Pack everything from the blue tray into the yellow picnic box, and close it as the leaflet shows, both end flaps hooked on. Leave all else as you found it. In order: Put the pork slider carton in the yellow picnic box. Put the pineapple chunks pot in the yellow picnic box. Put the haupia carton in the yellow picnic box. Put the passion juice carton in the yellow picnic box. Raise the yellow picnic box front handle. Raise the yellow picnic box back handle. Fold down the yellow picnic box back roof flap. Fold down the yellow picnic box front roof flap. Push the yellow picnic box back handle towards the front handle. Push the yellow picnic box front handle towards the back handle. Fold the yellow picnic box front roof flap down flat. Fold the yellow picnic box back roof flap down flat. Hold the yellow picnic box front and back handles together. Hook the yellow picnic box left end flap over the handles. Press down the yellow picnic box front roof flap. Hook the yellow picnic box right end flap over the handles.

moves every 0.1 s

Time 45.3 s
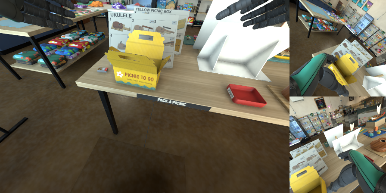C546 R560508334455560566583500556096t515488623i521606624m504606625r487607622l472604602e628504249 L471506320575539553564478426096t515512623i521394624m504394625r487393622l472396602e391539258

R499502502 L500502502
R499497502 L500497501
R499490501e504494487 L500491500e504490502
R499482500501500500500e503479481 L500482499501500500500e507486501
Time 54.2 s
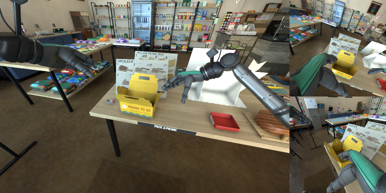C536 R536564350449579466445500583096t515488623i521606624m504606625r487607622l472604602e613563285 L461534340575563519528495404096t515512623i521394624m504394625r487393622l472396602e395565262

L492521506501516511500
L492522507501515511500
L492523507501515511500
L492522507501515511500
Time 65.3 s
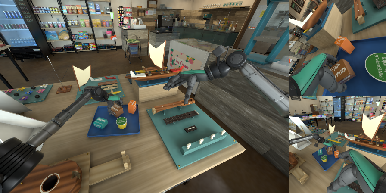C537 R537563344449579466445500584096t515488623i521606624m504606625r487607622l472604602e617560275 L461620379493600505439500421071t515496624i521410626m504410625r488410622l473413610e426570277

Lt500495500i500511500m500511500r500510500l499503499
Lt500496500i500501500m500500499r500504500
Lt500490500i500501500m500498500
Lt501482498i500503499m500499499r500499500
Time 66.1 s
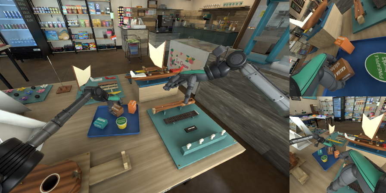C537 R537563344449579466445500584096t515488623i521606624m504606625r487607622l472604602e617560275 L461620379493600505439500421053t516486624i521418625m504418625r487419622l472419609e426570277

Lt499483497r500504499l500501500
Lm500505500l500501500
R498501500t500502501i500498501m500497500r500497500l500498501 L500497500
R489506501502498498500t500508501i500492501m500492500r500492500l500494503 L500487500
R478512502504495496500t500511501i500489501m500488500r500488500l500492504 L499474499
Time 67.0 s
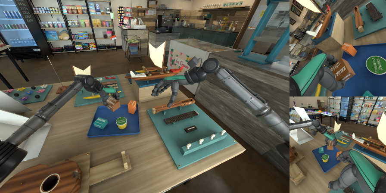C537 R522572346460586469435497576079t515500624i521594625m504595625r488594622l472595607e607565283 L457601374493600506435500424053t516486624i521419625m504419625r487420621l472420609e417565275

R462523504507492493500t500503500i500499500m500499500 L478456473499508500500
R462523504508492493500t500507500i500497500m500498500 L479457473499509500500
R461523504508492494500t500494499i500502499m500501500 L479457473499509500500
R461523504508492494500 L478457473499508499500
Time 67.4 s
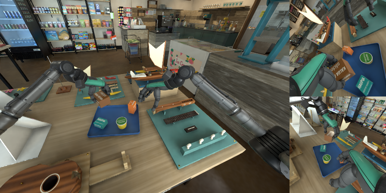C537 R507583348472592474426497567069t515507625i521591626m504592625r488594622l472595607e596568290 L448584363493600507427500432053t516486624i521419625m504419625r487420621l472420609e407561269

R462522505508492494500i500502500 L478456473499508499500
R462523504508492493500t500497500 L478456473499508500500
R462523504508492493500 L478457472499509500500
R462523504507492494500 L478457472500509500500t498482497i500509499r501503500l501501500
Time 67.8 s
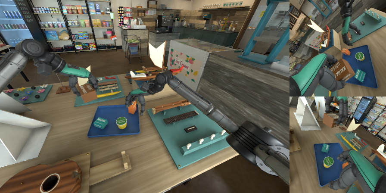C537 R491593350484597481418497558077t515501624i521593626m504593625r488594622l472595607e582569296 L439566351494600507419500441053t516486624i521419625m504419625r487420621l472420609e400556265

R462523504507492494500 L478456473500508500500e486481492
R463522504507492494500 L479457474499508500500
R467520504507493495500m500499500 L481462476499507500500
R474516503506494496500 L484468480499506500500
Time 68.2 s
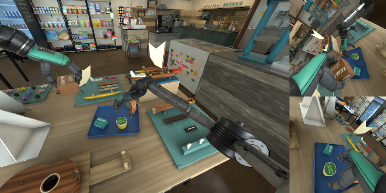C537 R476602352494599489412500548077t515501624i521593626m504593625r488594622l472595607e568569299 L431550341495600508413500450053t515486624i521419625m504419625r488419622l473420609e395549262

R485509501 L490480488
R495502501 L497492495
R500500500501500500500 L500499499500501500500
L501499500
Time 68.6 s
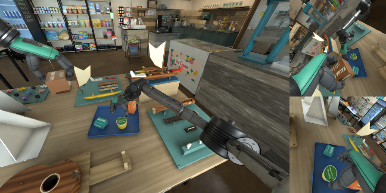C537 R472604353496600492411500545077t515501624i521593626m504593625r488594622l472595607e564569299 L428545338495600507412499453053t515486624i521419625m504419625r488419622l473420609e394547261

hold
hold
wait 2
R500499498
R500498498
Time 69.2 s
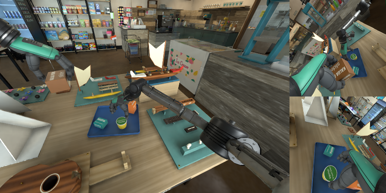C537 R472604352496600492411500545077t515501624i521593626m504593625r488594622l472595607e564569299 L428545338495600508411499454053t515486624i521419625m504419625r488419622l473420609e394547261

hold
hold
hold
R501511500 Lt499482498m501505499l499501500
R502523500
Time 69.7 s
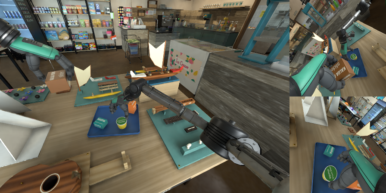C537 R472604352496600493411500545077t515501624i521593626m504593625r488594622l472595607e565569299 L428545338495600508411500454053t515486624i521419625m504419625r488419622l473420609e394547261

R502530500e501508496
R501530500
R501527500
R500522499500500500500
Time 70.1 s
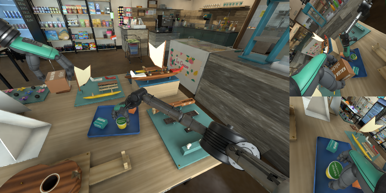C537 R473618352496600492411500545077t515501624i521593626m504593625r488594622l472595607e565573297 L428545338495600508411499454053t515487624i521419625m505419625r488420622l472420609e394547261

R500512499
hold
hold
hold
Rt500506500i500495500m500494500r500495500l501489502
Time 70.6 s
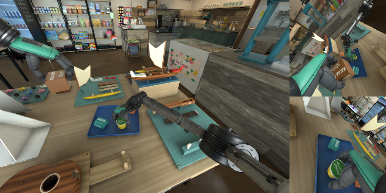C537 R473621352496600492411500545077t515501624i521593626m504593625r488594622l472595607e564574296 L428545338495600508411500454053t515487624i521419625m505419625r488420622l472420609e394547261

Rt500511500i500490500m500489500r500489500l501483502
Rt500512500i500489500m500488500r500488500
Rt500511500i500489500m500488500r500488500l500495500
Rt500509500i500495500m500495500r500495500l500498500 Lt500481497l501502500
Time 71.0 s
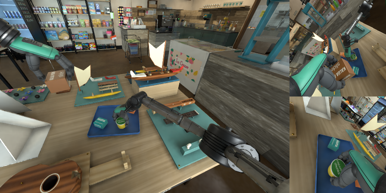C537 R473621352496600492411500545052t515513624i521580626m504579625r488580622l473579609e564574296 L428545338495600508411500454053t515487624i521419625m505419625r488420622l472420609e394547261

Rt500503500i500495500m500496500r500495500
Ri500498500m500499500r500495500l500497500
Rt500509499i500495499m500497499
Rt501516498i500492499m500496499
Rt501516498
Rt501518497i500489499m500493499r500497500l500497500
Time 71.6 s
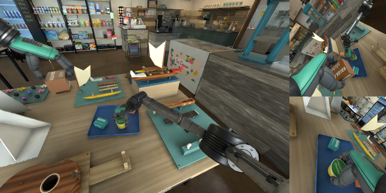C537 R473621352496600492411500545047t515516624i521578626m504577625r488573622l473575609e564574296 L428545338495600508411500454053t515487624i521419625m505419625r488420622l473421609e394547261

hold
Ri499488498m500492498l500497500
Rr500499500
hold
R500493500
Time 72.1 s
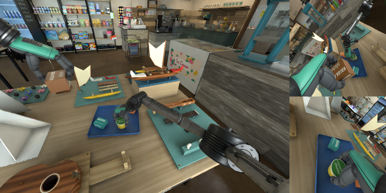C537 R473621352496600492411500545046t515516624i521578625m504577625r488570622l473572609e564574296 L428545338495600508411500454053t515487624i521419625m505419625r488420622l473421609e394547261

R500481500
R501467499500498500500
R503456496500493500500
R505453493500487500500
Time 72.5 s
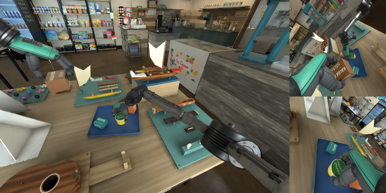C537 R473609351497600492409500541046t515515624i521577625m504577625r488570622l473572609e565570298 L428545338495600508411500454053t515487624i521419625m505419625r488420622l473421609e394547261

R507456492500484500500
R508460492499482500500
R508462491499481500500
R507462491499481500500
